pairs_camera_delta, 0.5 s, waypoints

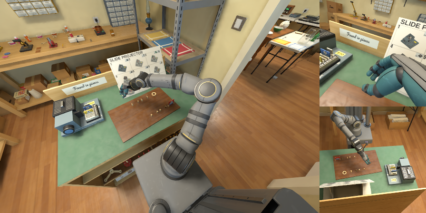R -238 -75 685, -48 71 51, -51 -70 50, 18, tips 13 24 104, 20 55 106, 5 55 105. Base. Camera 640, 0 -62 -79

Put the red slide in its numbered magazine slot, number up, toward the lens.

position x=+214 y=-20 z=+28 rotation rx=+0.5 ry=+0.5 rz=-4.2 grip=+1 thumb thumb_x=+0 thumb_y=+0 thumb_z=+0 middle middle_x=+0 middle_y=+0 middle_z=+0 | base forward=+0 left=+0 turn_left=+0.0
